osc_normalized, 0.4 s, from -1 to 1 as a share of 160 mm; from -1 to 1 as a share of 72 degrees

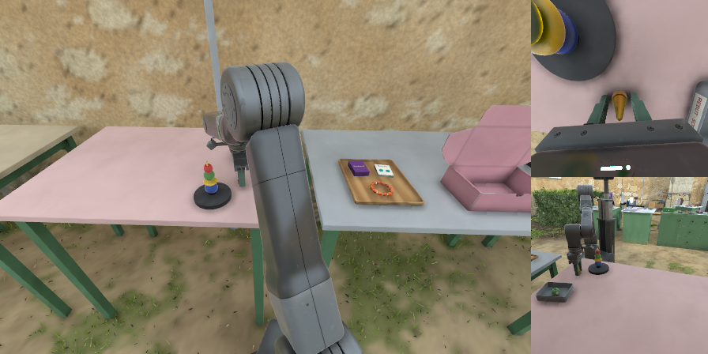R 482 371 17, 0 0 -100, 83 56 0, 40. Base. Camera -88 36 510, 74 31 -59, 39 -92 0

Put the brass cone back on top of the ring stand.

[0.000, -0.002, -0.003, 0.000, 0.000, 0.000, 0.74, 0.000, 0.000, 0.000]
